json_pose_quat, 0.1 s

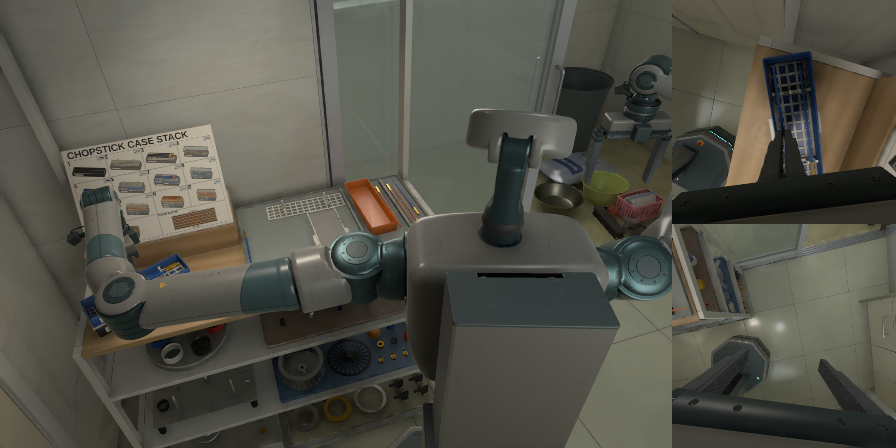R 469 -377 278, 0 0 -100, 0 -100 0, 128. L 269 848 98, 0 0 -100, 71 70 0, 4. Base. Camera -570 186 951, 78 11 -61, 8 -99 -7
{"right": {"position": [0.469, -0.377, 0.278], "rotation": [0.000, 1.000, 0.000, -0.001], "gripper": 0.128}, "left": {"position": [0.269, 0.848, 0.098], "rotation": [0.000, 0.387, 0.922, 0.000], "gripper": 0.004}, "base": [0.000, 0.000, 0.000]}

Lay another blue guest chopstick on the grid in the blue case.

{"right": {"rotation": [0.000, 1.000, 0.000, 0.000]}, "left": {"position": [0.269, 0.847, 0.094], "rotation": [-0.002, 0.391, 0.921, 0.003], "gripper": 0.000}}
